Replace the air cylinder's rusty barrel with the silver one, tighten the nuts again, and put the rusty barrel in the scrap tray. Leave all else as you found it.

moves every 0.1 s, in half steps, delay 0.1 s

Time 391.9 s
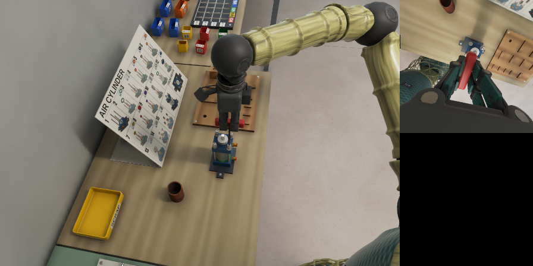C555 R509663371499600500532500595017e612633430

R503500500500608497500
R503500497500608497500e514466483
R503500497500608497500
R503500497500608497500e514466480
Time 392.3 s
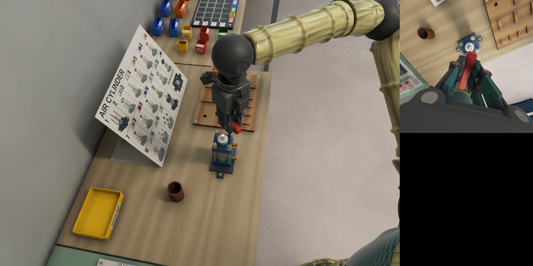C555 R509663372499600500590501543017e616626426

R503500497498608496500
R503500497497608497500e514466480
R501500498498608499500
R503500497500608497500e514462475
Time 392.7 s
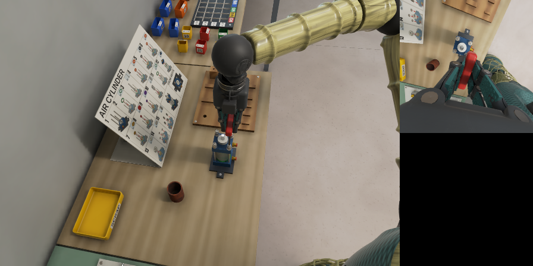C555 R510663372499600500594501465017e619618422

R501500496500610497500
R500500497500612497500e512456468
R500500497500612497500
R500500497500612497500e511454462
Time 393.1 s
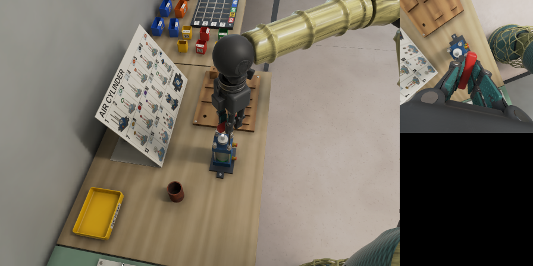C555 R510663372499600500538500407017e623609415

R500500497500614497500
R501500498500614497500e509452455
R501500498500614497500
R501500498500616497500e507446443
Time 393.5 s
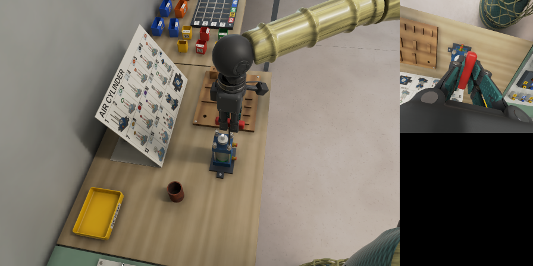C555 R510663371499600500456499410017e626599406

R501500496500618497500
R501500496500618497500e503444429
R501500496498618496500
R500500497498618496500e496444418
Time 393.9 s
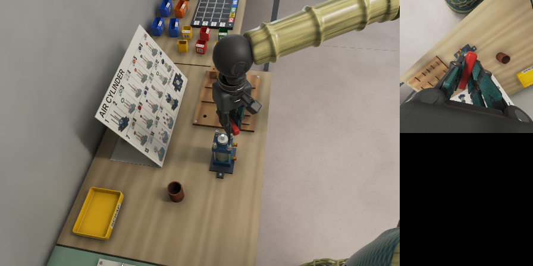C555 R510663371499600500403499477017e628587391

R500500497500618497500e493444413
R500500497501618496500e490446404
R501500498501618496500
R500500500501618496500e481450387
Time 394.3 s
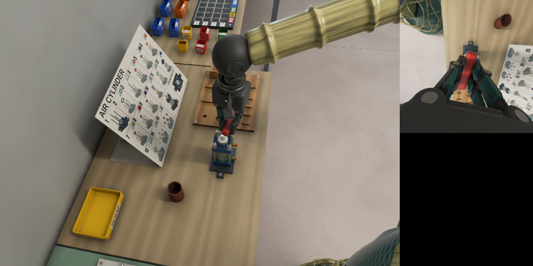C555 R509663371499600499420500561017e626576371

R501500498503608497500e481464408
R501500498503594497500e486482449
R501500498501560496500e490494481
R503500500501524496500
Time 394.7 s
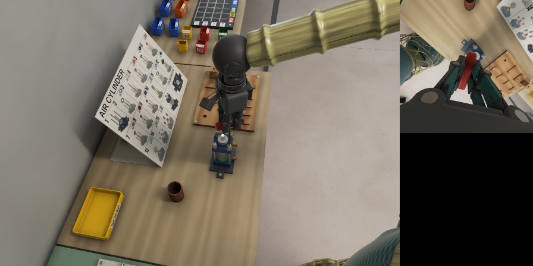C555 R509664371498600500483500599017e625571360

R503500500
R501500498501500496500
R501500498
R501492498500496497500
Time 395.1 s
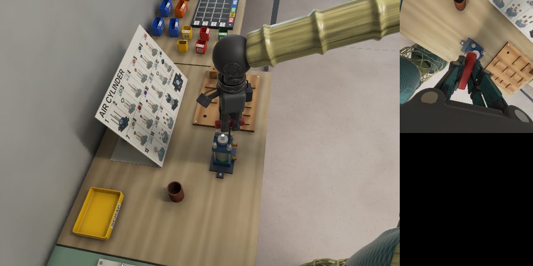C555 R509664372499600500489500599017e624571359

R504484498500490497500e504504514
R504482498500470497500e506512536
R498488499501442498500e510522559
R497494500500414500500e511534580
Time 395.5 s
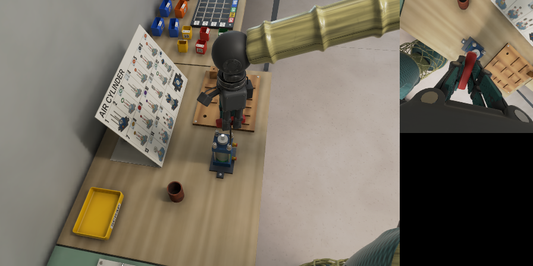C555 R510661371500600500473500596017e626573366

R500498500500394500500e510544596
R500500500499386502500
R498500499497384500500e502556596
R498500499498382499500e496560591
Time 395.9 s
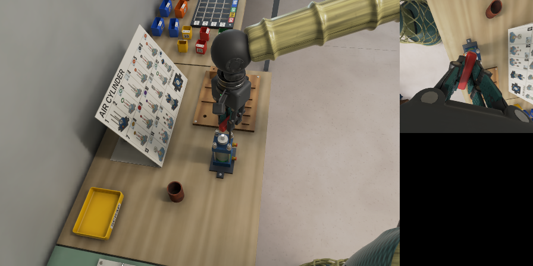C555 R510660372500600500413500549017e627583386

R500500500500382500500e494558581
R500500500500382500500e492556574
R500500497500382500500
R498500499500382500500e486556559
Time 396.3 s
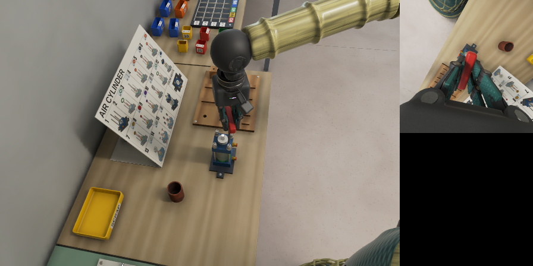C555 R510660372500600500407500464017e626595402

R498500499499382502500
R500500500497384500500e484554552
R498500499498386499500
R498500499500388500500e482546540
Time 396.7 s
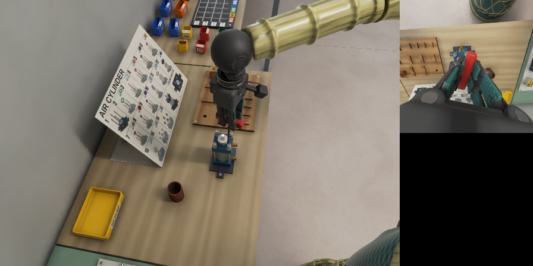C555 R509660372500600500468500405017e622606413

R500500497500388500500
R500500500500388500500e481546534
R498500499500388500500
R498502499500388500500e481542528
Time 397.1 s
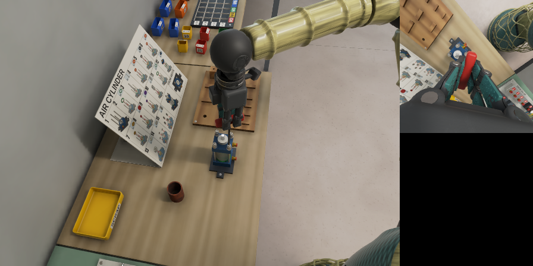C555 R509660371500600500549500413017e619616420

R500500497499386502500
R500500500499388502500e482542524
R498500499500390500500
R498500499500392500500e479536519
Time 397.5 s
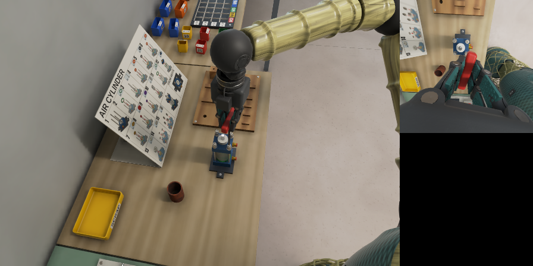C555 R509660372500600500597500478017e615624425

R500498497500392500500
R500500500500394500500e482536518
R498500499500392500500
R498502499500392500500e480534514
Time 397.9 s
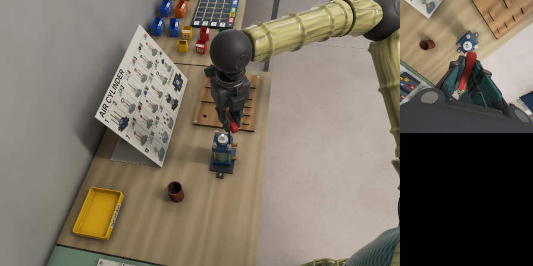C555 R509660371500600500584500554017e611632429

R500500497498392499500
R500500497498394499500e481534513
R498500499500402500500e490516505
R498500499500418500500e503494497
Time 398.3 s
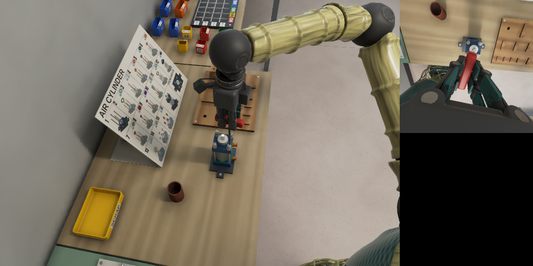C555 R509660371500600500520500598017e608638431

R500498497500442500500
R501502498500466500500
R500508500500484500500
R500508500
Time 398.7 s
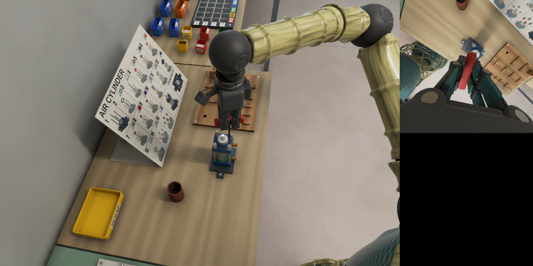C555 R509661371500600500482500598017e608637431

R500508497
R500508497500500500500
R500508500
R500506500
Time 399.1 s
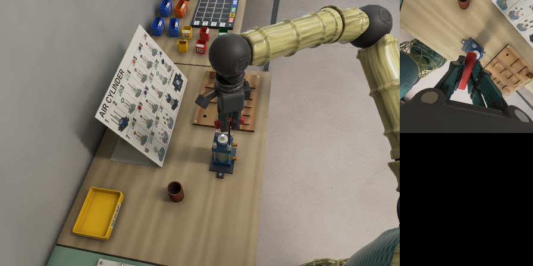C555 R509663371500600500481500598017e608638431

R501506498
hold
hold
R500500500498532499500
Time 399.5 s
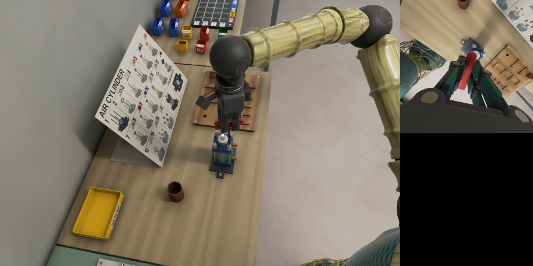C555 R509663371500600500481500598017e608638431

R502500501498566499500e510486495
R503500500501588498500
R503500500501600498500e515472489
R503500500500608497500
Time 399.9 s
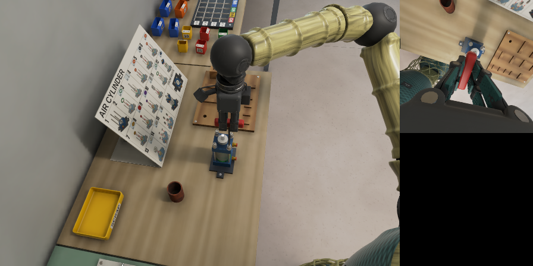C555 R509663372499600500531500595017e612634430

R503500500500610497500e515468486
R503500500500610497500
R504500498500608497500
R504500498498608496500e516468482
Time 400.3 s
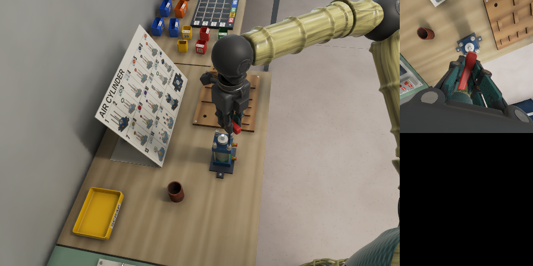C555 R509663372499600500590501543017e616626426

R504500498500608497500
R501500498498610499500e514466480
R503500497498610499500
R503500497500608497500e515462476
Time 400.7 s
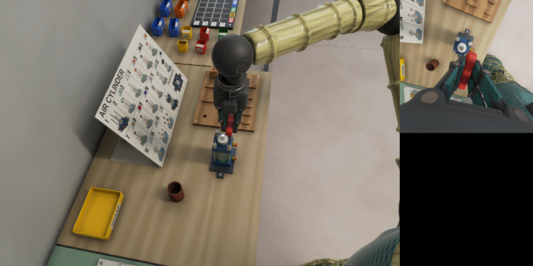C555 R510664372499600500594501465017e619619422

R501500496500610497500
R501500496500612497500e512456468
R501500496500612497500
R500500497500612497500e511454462
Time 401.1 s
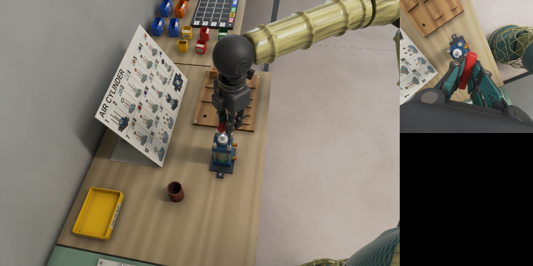C555 R510664372499600500538501408017e623609415

R500500497500614497500
R500500497500614497500e512452455
R500500497500614497500
R500500497500616497500e508446444
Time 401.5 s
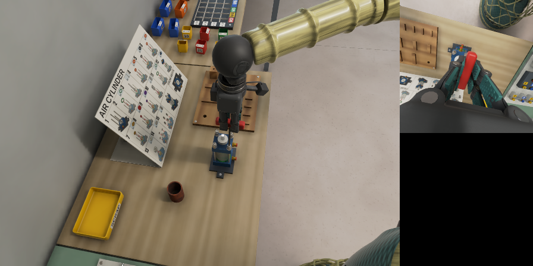C555 R510664371499600500456499410017e626599406

R500500497500618497500
R501500496500618497500e504444430
R500500497500620497500
R500500497500618497500e498444416
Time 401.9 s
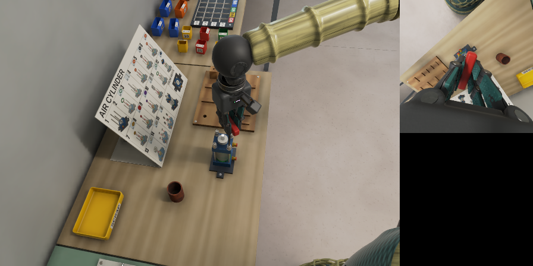C555 R510664371499600500403499477017e627587391

R500500497500618497500e493444413
R501500498501618496500e491444403
R500500500501620496500e486448393
R500500500501618496500
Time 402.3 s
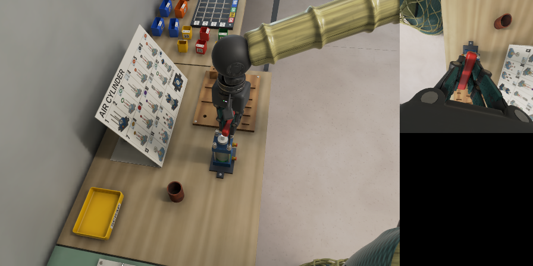C555 R509664371499600499420500561017e626576372

R501500498503608497500e480462404
R501500498504592495500e486480446
R503500500501560496500e488492480
R502500501500526494500
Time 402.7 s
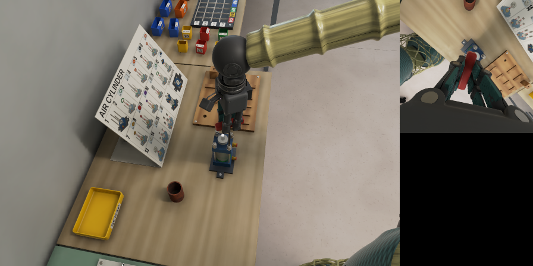C555 R509664371498600500482500598017e625571359

R503500500
hold
hold
R504492498500496497500e501504508
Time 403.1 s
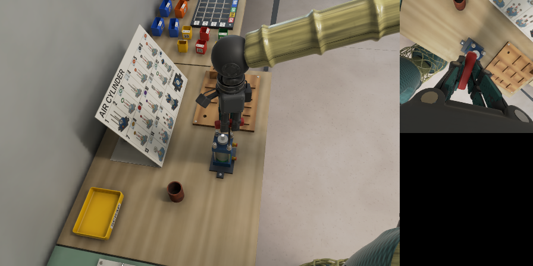C555 R509664372499600500489500599017e624570358

R504484498500490497500e505506515
R503480500500470497500e505512534
R498486499500442497500e509522557
R497496500500414500500e511534580
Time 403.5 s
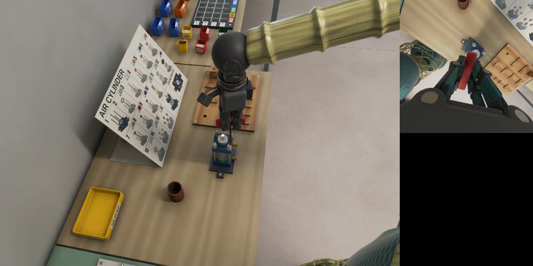C555 R510661371500600500473500596017e626573365

R500500500500394500500e510544596
R501498498500384500500
R498500499497382500500e502554596
R498500499497384500500e499560594
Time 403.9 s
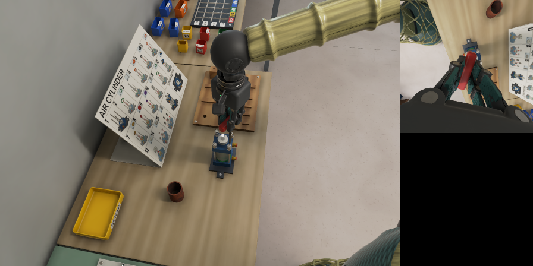C555 R510660371500600500413500549017e627583385

R499500502500382500500e495560585
R500500500500382500500
R500500497500382500500e488554566
R500500497498382499500
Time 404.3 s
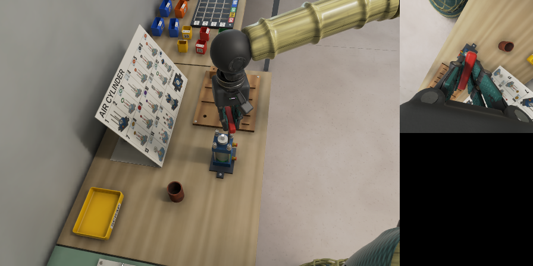C555 R509660371500600500407500464017e626595402

R498500499498382499500e485556558
R498500499499384502500
R498500499499386502500e485550545
R500500500500388500500
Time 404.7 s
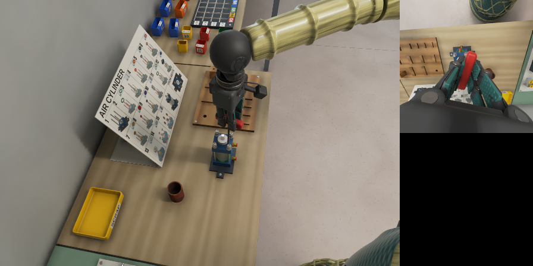C555 R509660371500600500468500405017e622607413

R498502499500388500500e482546537
R498500499500388500500
R500500500500388500500e481544531
R500500497498388499500
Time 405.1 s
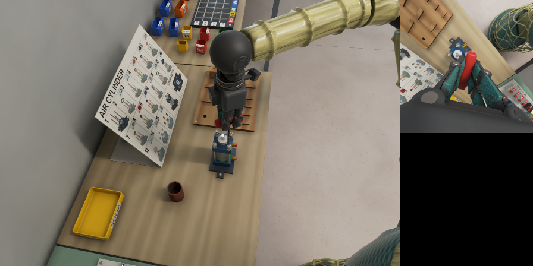C555 R509660372500600500549500413017e619616420

R498500499498388499500e481542526
R498500499500388500500
R498500499499390502500e483540523
R500500497500392500500
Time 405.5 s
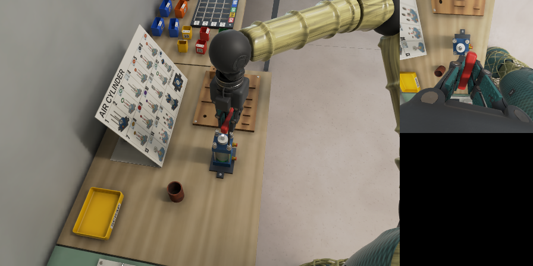C555 R509660371500600500598500478017e615624425

R498500499500392500500e482536518
R498500499500394500500
R500500500498394499500e483536517
R500500500498392499500
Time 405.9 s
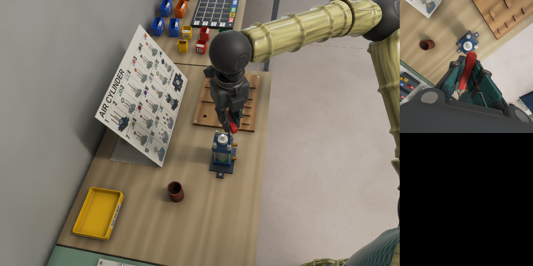C555 R509661371500600500584500554017e611632429

R498500499500392500500e483534514
R500498497499392502500
R500500497500402500500e492514506
R498500499500420500500e500498500
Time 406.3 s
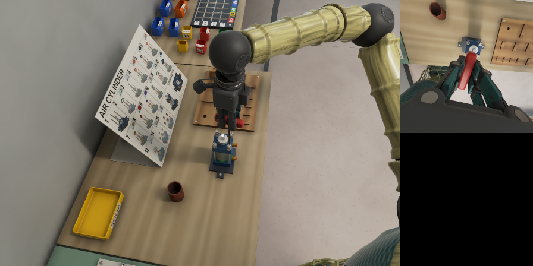C555 R509660371500600500520500598017e608637431

R500500497500442500500
R500502497500466500500
R500506500500484500500
R500510500500494500500
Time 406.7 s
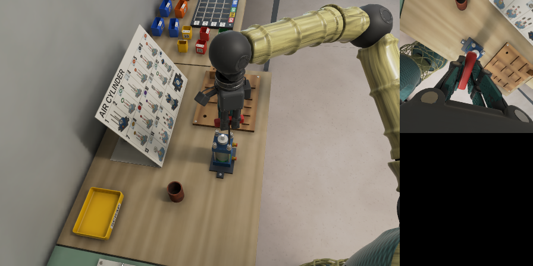C555 R509661371500600500483500599017e608638431

R500510500
R500508497
R500506497
R500506500
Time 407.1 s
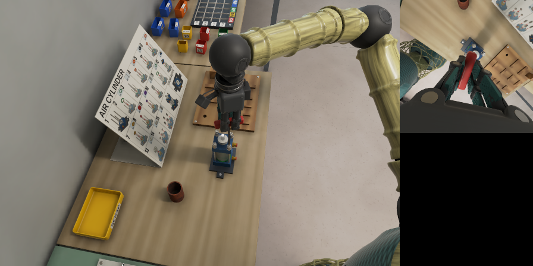C555 R509663371500600500481500598017e608638431

R500506500
hold
hold
R500500500500530500500
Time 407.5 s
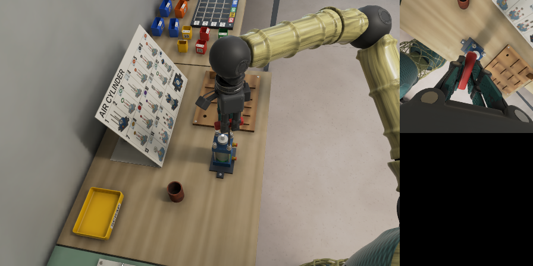C555 R509664371500600500481500598017e608639432

R502500501500562500500
R502500501500584500500e515478492
R503500500501598498500
R503500500500604497500e515472489
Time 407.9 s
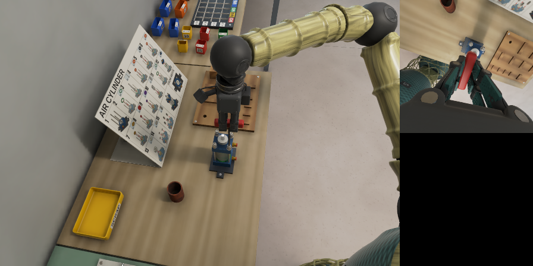C555 R509664372499600500529500596017e612634430

R503500500500606497500
R504500501500608497500
R504500498500610497500e517466483
R504500498500612497500
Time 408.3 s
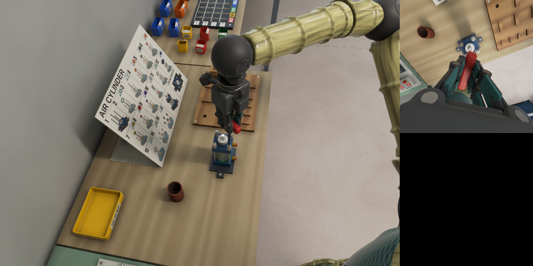C555 R509664372499600500589501546017e616627427

R503500497497612497500e514466480
R503500497497612497500
R503500497500610497500e514462478
R502500494500610497500
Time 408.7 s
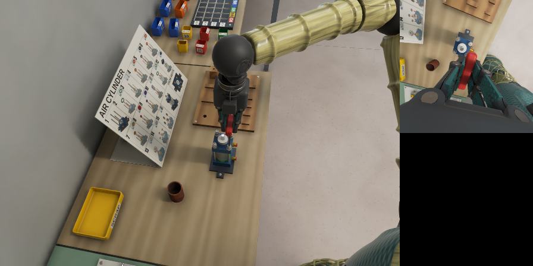C555 R510664372499600500594501465017e619619422

R501500496500612497500e513460472
R501500496498612499500
R501500496498612499500e514458468
R501500496500612497500
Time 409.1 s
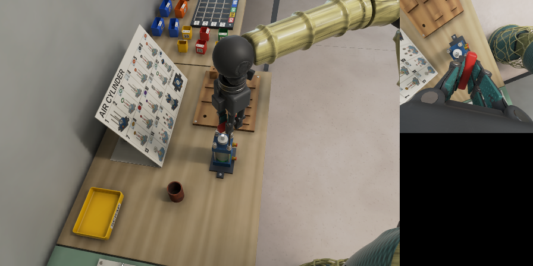C555 R510664372499600500537500407017e623610416

R500500497500610497500e509452458
R500500497500610497500
R500500497500612497500e508450451
R500500497500612497500
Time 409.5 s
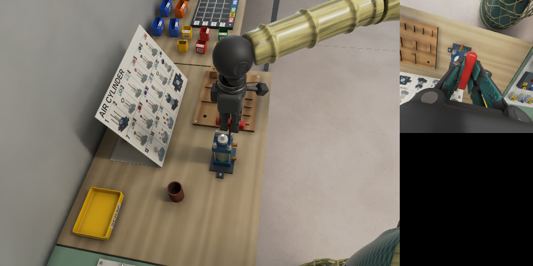C555 R510664371499600500457499410017e626599406

R500500497500610497500e505448441
R500500497500610497500
R500500497500612497500e500446429
R500500497500612497500
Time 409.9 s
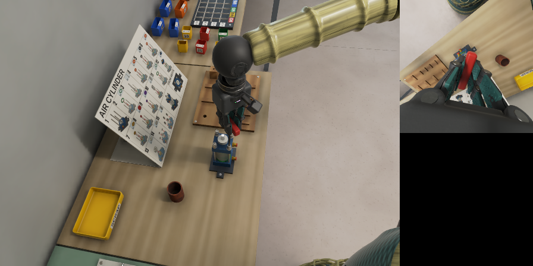C555 R510664371499600499404499471017e627588393

R500500497500610497500e496448418
R500500497501600496500e493454423
R500500497501584496500
R501500498501554498500
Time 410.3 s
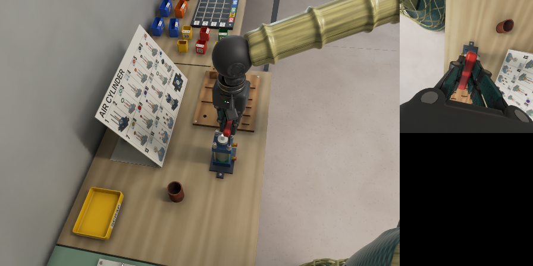C555 R509664371499600499411500546017e627578377

R501500498501522498500
hold
hold
R501490498501496498500
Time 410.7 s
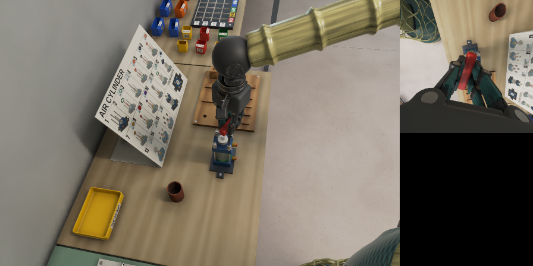C555 R509664371499600499420500560017e626577374

R501480498501488498500e502506510
R501476498501464498500e502516531
R500482500500438500500e504526551
R499484502500414500500e502538568
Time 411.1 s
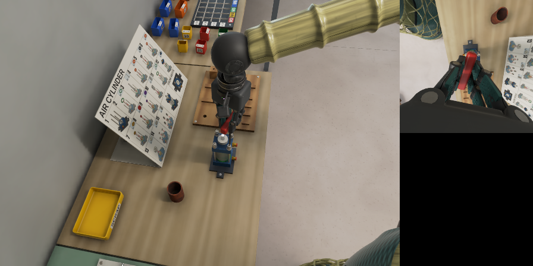C555 R510660371500600500410500544017e628579379

R500482500500396500500e499548578
R497482503498388499500e496552578
R495486506498388499500e490554573
R490492512500388500500e486556569
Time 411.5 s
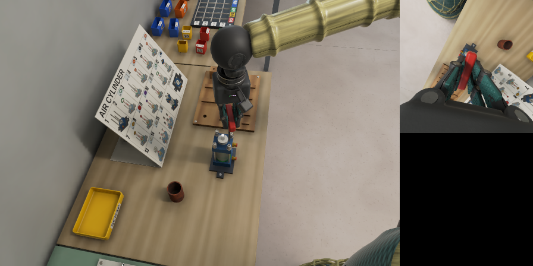C555 R509657372500600500405500469017e627590396

R489498517500388500500e481556565
R485500521500390500500e479554558
R482500524499392502500e477552551
R482500524498394499500e475550547
